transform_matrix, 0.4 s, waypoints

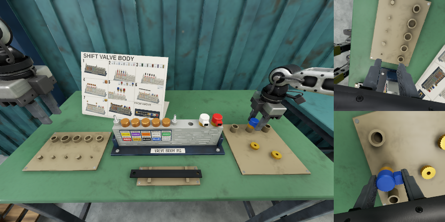R 449 -422 62, 0 0 -100, -99 12 0, 44. L 436 275 201, 1 0 -100, 99 -12 1, 30. Base. Head -8 40. Camera 124 -12 442, 76 -10 -64, -13 -99 0
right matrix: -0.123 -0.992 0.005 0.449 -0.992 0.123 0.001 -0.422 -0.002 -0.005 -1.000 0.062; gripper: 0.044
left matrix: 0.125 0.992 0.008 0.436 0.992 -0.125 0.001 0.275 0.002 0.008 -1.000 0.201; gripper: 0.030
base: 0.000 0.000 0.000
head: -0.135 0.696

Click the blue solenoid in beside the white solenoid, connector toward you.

right matrix: -0.122 -0.992 0.006 0.449 -0.992 0.122 0.002 -0.422 -0.003 -0.006 -1.000 0.077; gripper: 0.034
left matrix: 0.124 0.992 0.009 0.436 0.992 -0.124 0.001 0.275 0.002 0.008 -1.000 0.201
